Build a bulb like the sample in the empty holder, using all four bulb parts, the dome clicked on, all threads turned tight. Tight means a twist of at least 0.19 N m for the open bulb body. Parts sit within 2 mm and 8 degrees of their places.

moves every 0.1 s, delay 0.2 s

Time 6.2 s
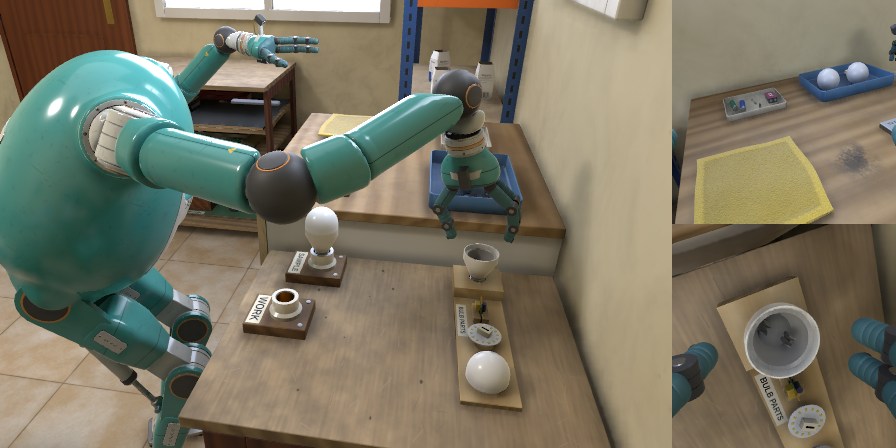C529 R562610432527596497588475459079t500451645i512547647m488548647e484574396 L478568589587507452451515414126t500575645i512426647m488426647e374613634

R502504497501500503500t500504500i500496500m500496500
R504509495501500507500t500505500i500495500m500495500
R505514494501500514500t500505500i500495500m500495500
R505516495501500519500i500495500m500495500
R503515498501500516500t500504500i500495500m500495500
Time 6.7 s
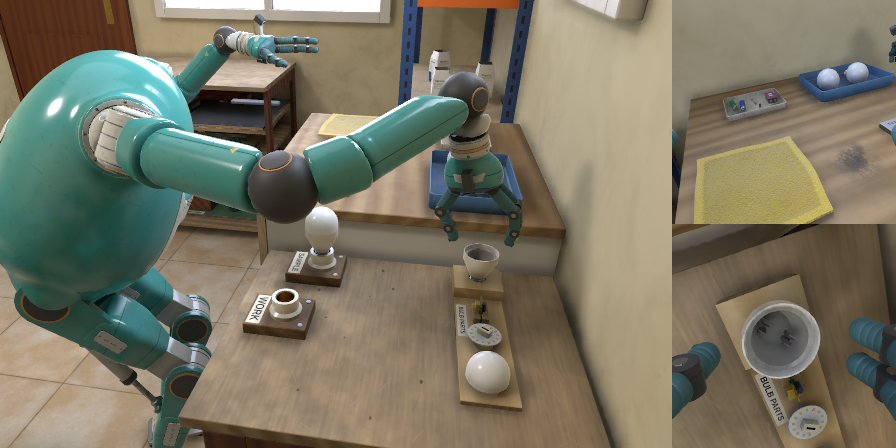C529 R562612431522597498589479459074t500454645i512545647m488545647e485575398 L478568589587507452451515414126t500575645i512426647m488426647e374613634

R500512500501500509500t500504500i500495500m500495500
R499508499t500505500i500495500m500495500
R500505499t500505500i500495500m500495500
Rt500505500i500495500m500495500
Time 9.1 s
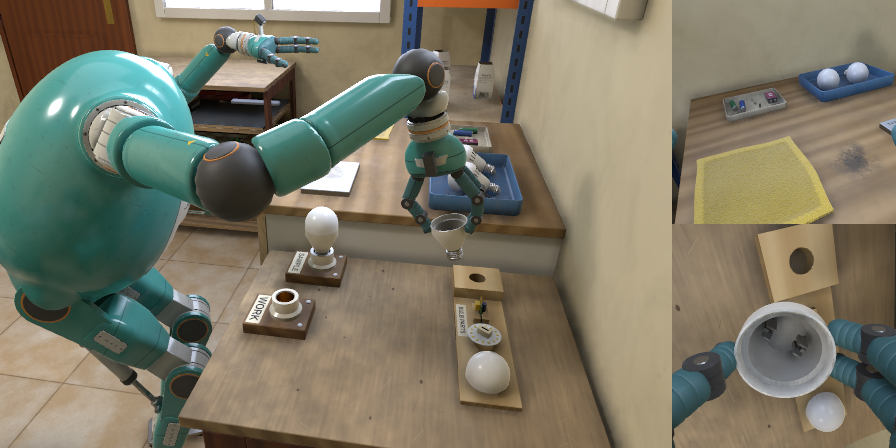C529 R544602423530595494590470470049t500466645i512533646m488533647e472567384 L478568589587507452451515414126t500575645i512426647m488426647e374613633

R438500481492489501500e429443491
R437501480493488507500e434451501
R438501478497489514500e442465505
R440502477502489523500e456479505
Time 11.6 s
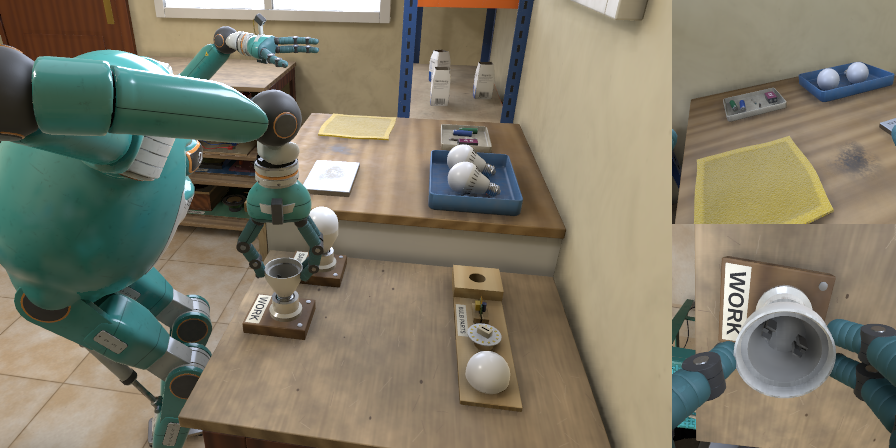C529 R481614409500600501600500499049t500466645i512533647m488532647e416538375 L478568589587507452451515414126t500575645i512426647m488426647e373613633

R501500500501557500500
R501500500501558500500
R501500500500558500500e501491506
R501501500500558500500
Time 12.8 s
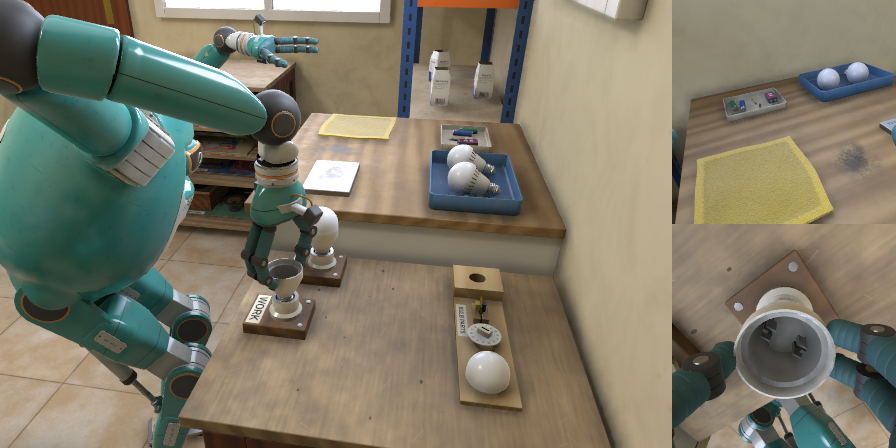C529 R481614409501600499425500434049t500466645i512532647m488532647e417528382 L478569589587507452451515414126t500575645i512426647m488426647e373613633

R501501500500558500500e501504497
R501500499500558500500e501502499
R501500499500558500500e501500500
R500501499500558500500e500501499
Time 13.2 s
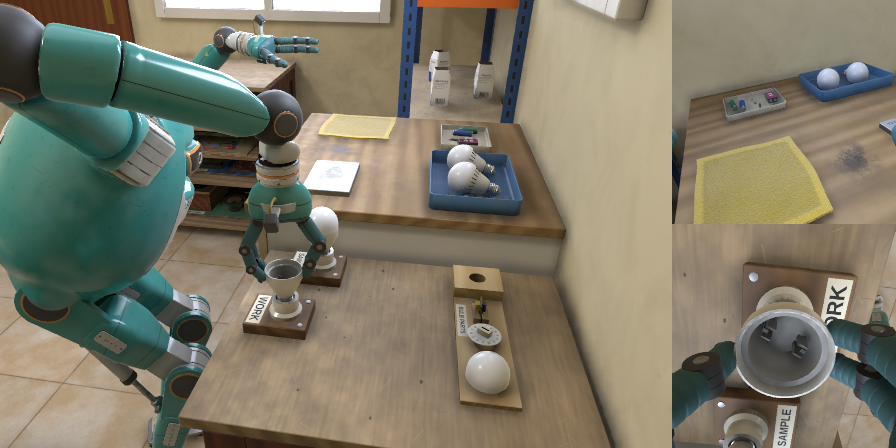C529 R481614409500600499401500513049t500466645i512532647m488532647e418530381 L478568589587507452451515414126t500575645i512426647m488426647e374613634

R500500500500558500500e500499500
R500500500500558500500e500500499
R500500499500558500500e499499500
R500500500500558500500e499498502
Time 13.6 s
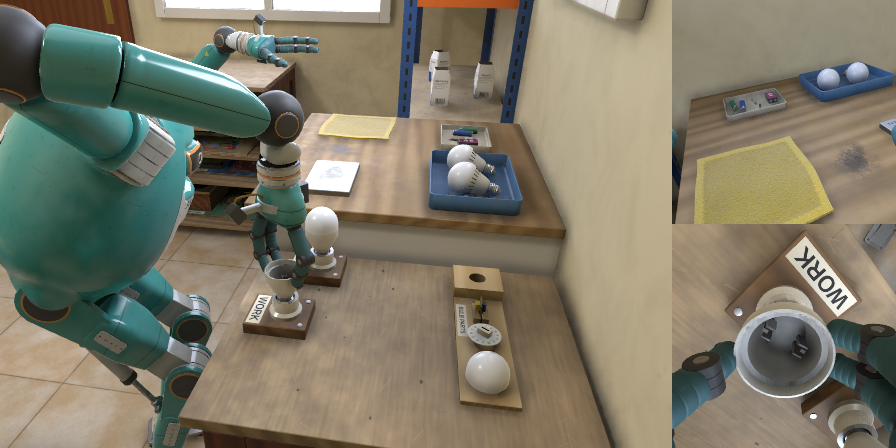C529 R481614409499600499444500583049t500466645i512532647m488532647e418530380 L478568589587507452451515414126t500575645i512426647m488426647e374613634

R500500500500559500500e499499501
R500500500500557500500
R500500500500547500500e499492505
R500500500500535500500
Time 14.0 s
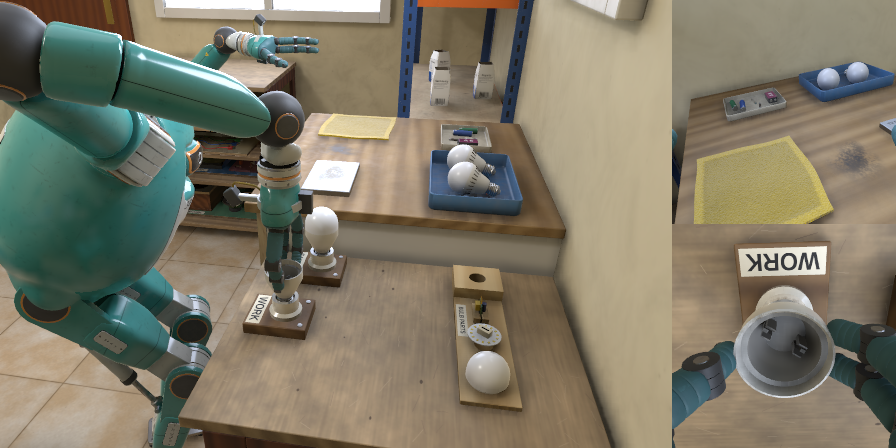C529 R481614409499600500526500596049t500466645i512532647m488532647e418529381 L478569589587507452451514414126t500575645i512426647m488426647e374613634

R500500500500520500500
hold
hold
hold
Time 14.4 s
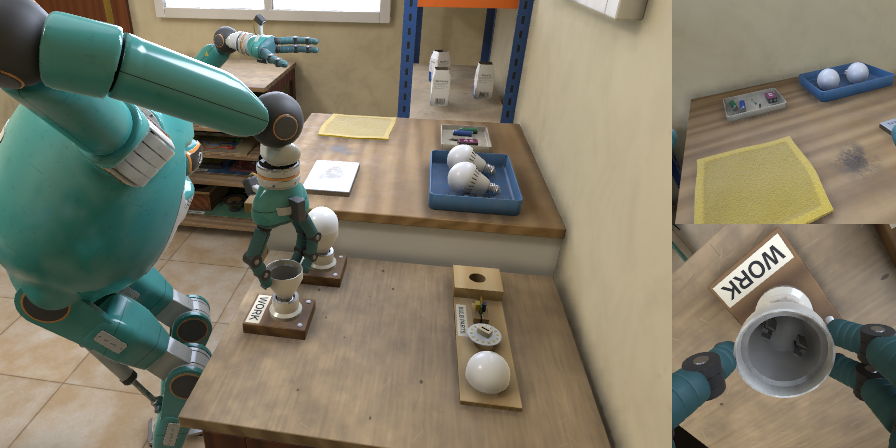C529 R481614409499600500572500570049t500466645i512532647m488532647e418526383 L478568589587507452451515414126t500575645i512426647m488426647e374613634

R500500500500498500500t500512497i500491498m500491498
R500500500500493500500t500499500i500499500m500499500
R500500500500480500500t500498500i500501500m500501500
R500500500500466500500t500498500i500503500m500503500
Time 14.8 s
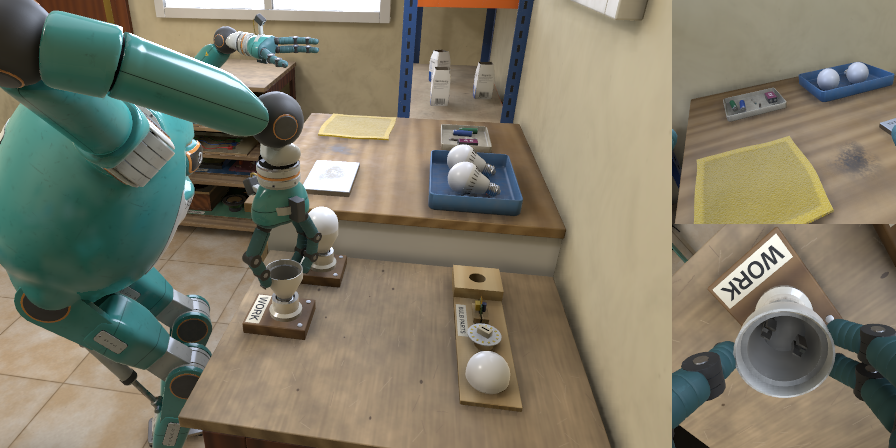C529 R481614409499600501571500571050t500465645i512533647m488533647e418526383 L478568589587507452451515414126t500575645i512426647m488426647e373613634

R500500500500455500500t500497500i500504500m500504500e499512491
R500500500500448500500t500496500i500505500m500505500
R500500500500445499500m500504500
R500500499499444499500t500499500i500502500e499511492
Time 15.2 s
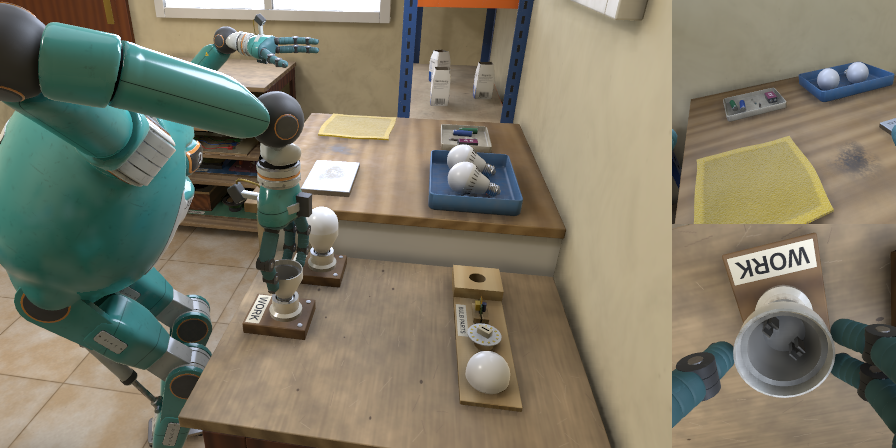C529 R481614409499600500525500597057t500462645i512536647m488536647e418529381 L478569589587507452451515414126t500575645i512426647m488426647e374613634

R500500500499444500500m500501500
R500500500500444500500
R500501500500444500500
R500500500500444500500e500510494
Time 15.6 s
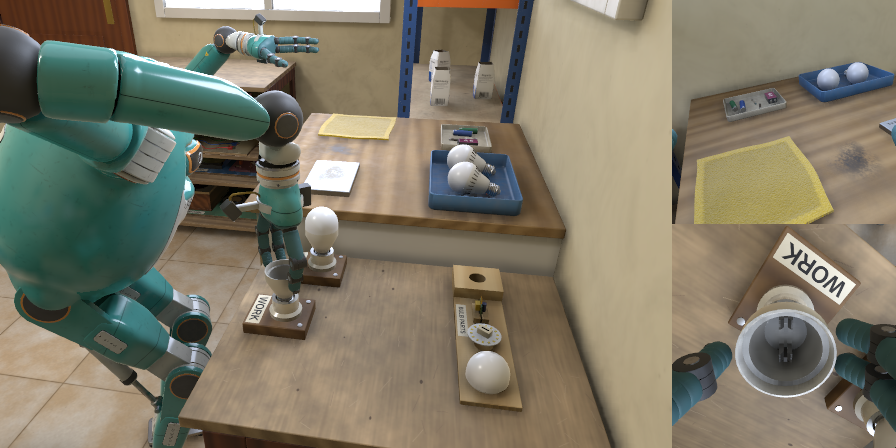C529 R481614409499600499446500584062t500460645i512539647m488539647e417534377 L478568589587507452451515414126t500575645i512426647m488426647e374613634

R500500500500445500500
R501500500500444499500
R500500500500444500500
R500500501500444500500e501509495
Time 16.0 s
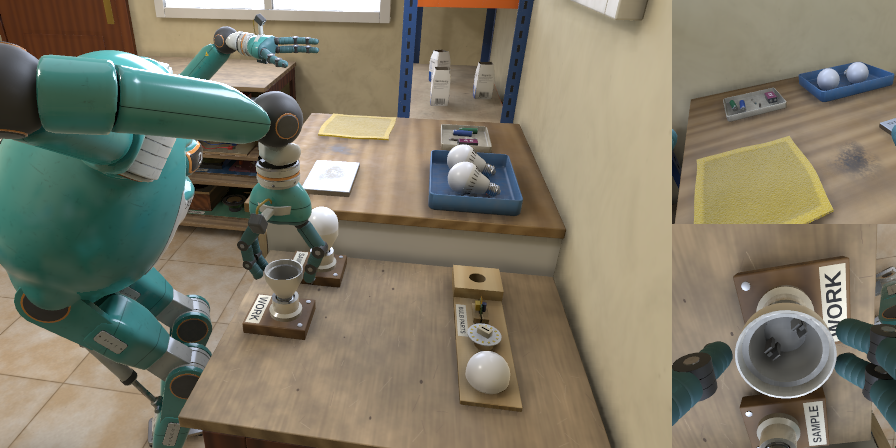C529 R481615409500600500402500518062t500460645i512539647m488539647e417538375 L478568589587507452451515414126t500575645i512426647m488426647e374613634

R500500501500444500500
R500500500499445500500
R500500500499445500500e501507496
R500500500500444500500
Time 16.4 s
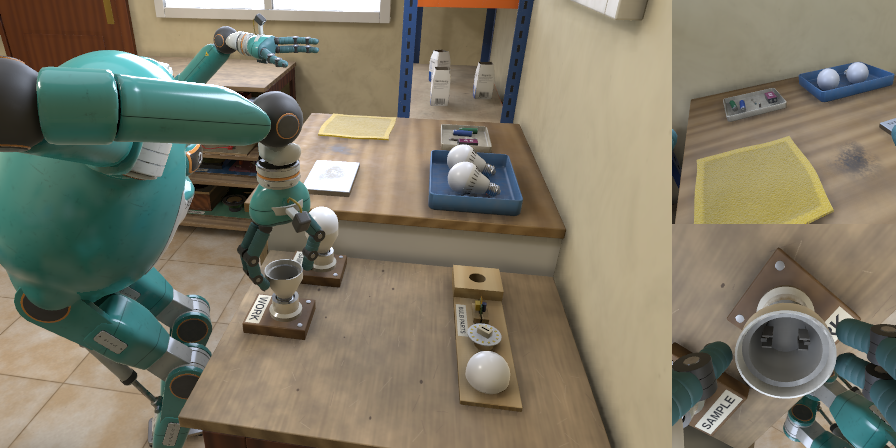C529 R481615409500600500420500440062t500460645i512539647m488539647e417541373 L478568589587507452451515414126t500575645i512426647m488426647e374613634

R499500500500444500500
R499500500500444500500
R500500500500444500500e499507497
R500500500500446500500
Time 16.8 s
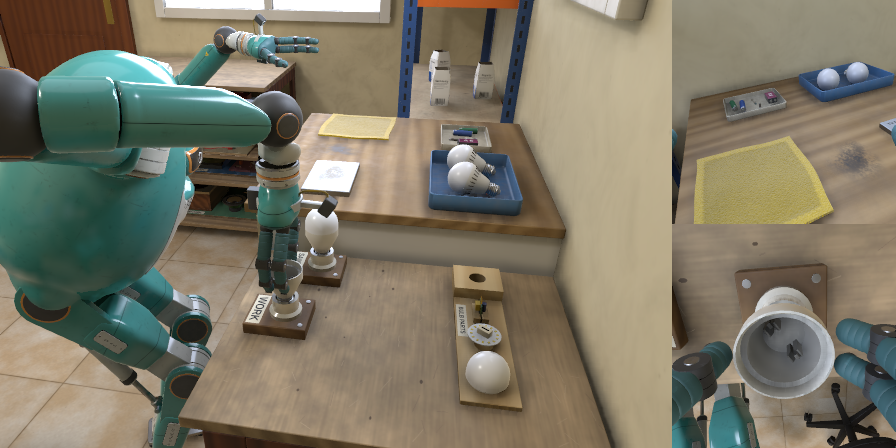C529 R481614409500600500490500401062t500460645i512539647m488539647e418543372 L478568589587507452451515414126t500575645i512426647m488426647e373613633

R500500500500455500500
R500500500500466500500
R500500500500481500500
R500500500500493500500
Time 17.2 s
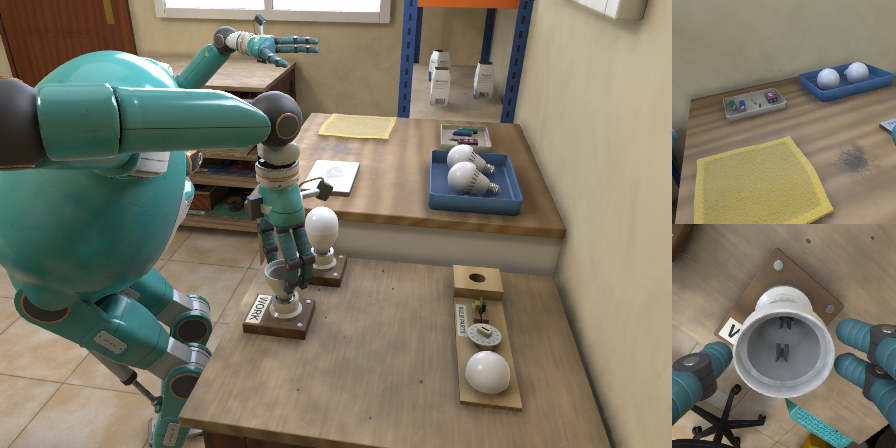C529 R481615409500600500557500418062t500460645i512539647m488539647e417545371 L478568589587507452451515414126t500575645i512426647m488426647e374613634

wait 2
Rt500504500i500496500m500496500
Rt500505500i500495500m500495500
Rt500505500i500495500m500495500
Rt500505500i500495500m500495500
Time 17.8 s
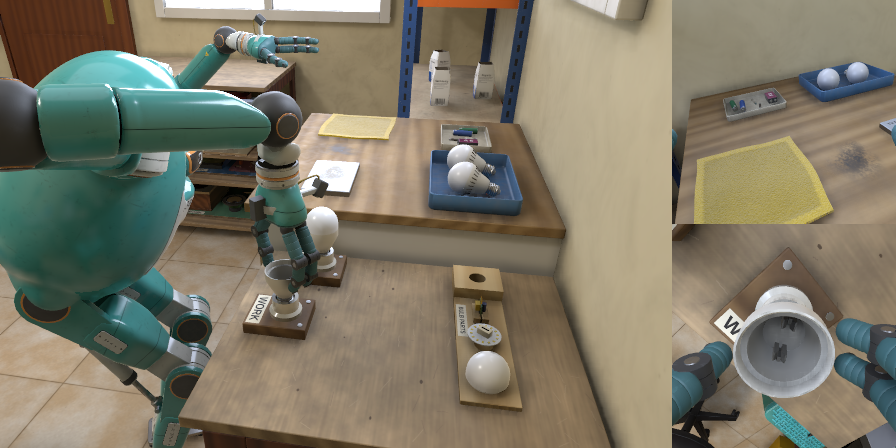C529 R481615409500600500566500425061t500460645i512538647m488538647e417545371 L478568589587507452451515414126t500575645i512426647m488426647e374613634

Rt500499500i500495500m500495500
Rt500504499i500497499m500497499
Rt500513497i500491498m500491498
Rt500522495i500486497m500486497
R500500500500502500500t500524494i500484496m500484496
R500500500500512500500i500483496m500482496e500502499
R500500500500525500500t500523494i500482496
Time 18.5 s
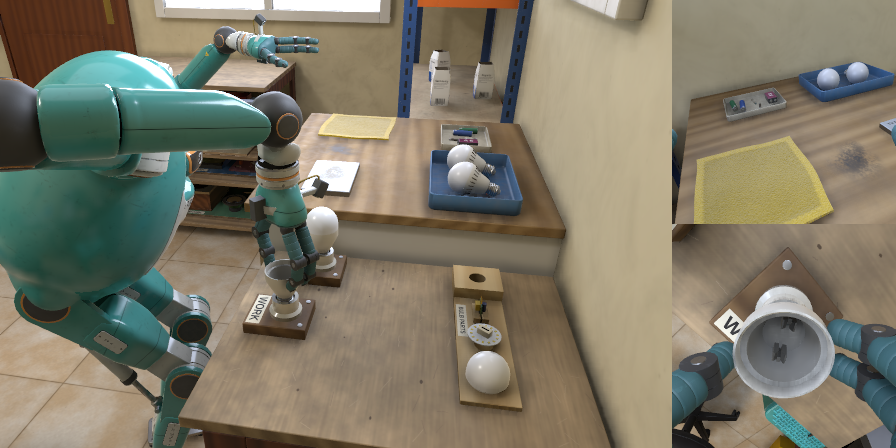C529 R481615409500600500566500425051t500465645i512533646m488533646e417545371 L478568589587507452451515414126t500575645i512426647m488426647e374613634

R500500500500540500500
R500500500500550500500
R501500500500555500500e500496501
R501500500500556500500
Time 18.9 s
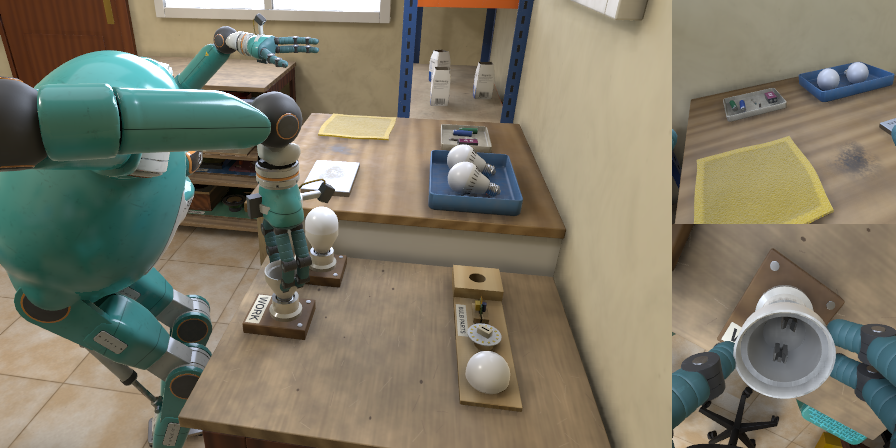C529 R481615409500600500537500407050t500466645i512532646m488533646e417545372 L478568589587507452451515414126t500575645i512426647m488426647e374613634

R501500500500556500500
R500500500500556500500e499495502
R500500499501556500500
R500500499501556500500
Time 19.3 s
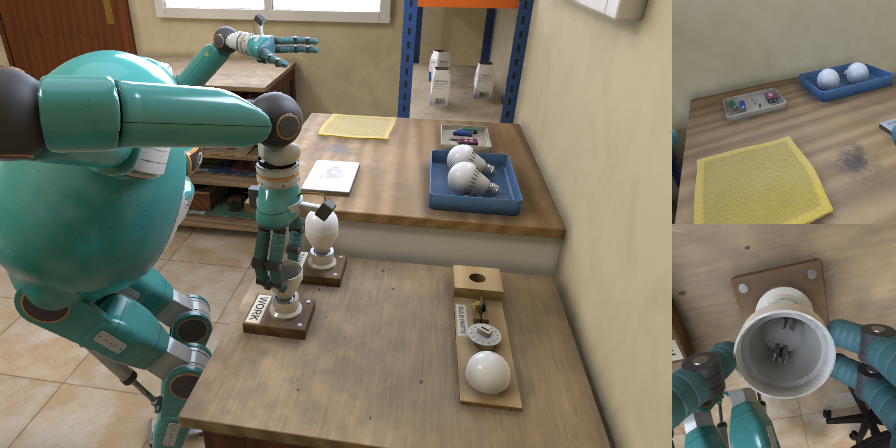C529 R481615409500600500458499409050t500466645i512532646m488533646e418542373 L478568589587507452451515414126t500575645i512426647m488426647e374613634

R501500499500556500500e500494503
R501500500500556500500
R500500500500556500500
R500500499500556500500e499493504
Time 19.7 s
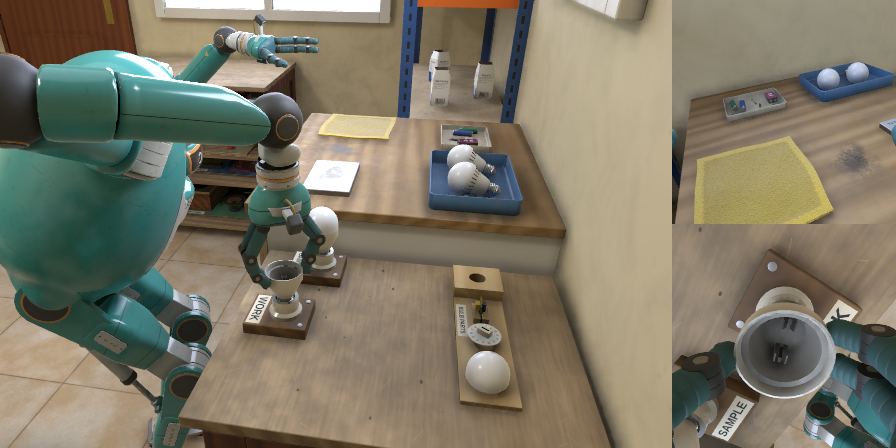C529 R481615409500600500405500469050t500466645i512532646m488533646e417540374 L478568589587507452451515414126t500575645i512426647m488426647e374613634

R500500499500556500500
R500500499500554500500
R500500500500548500500e500493504
R500500500500540500500
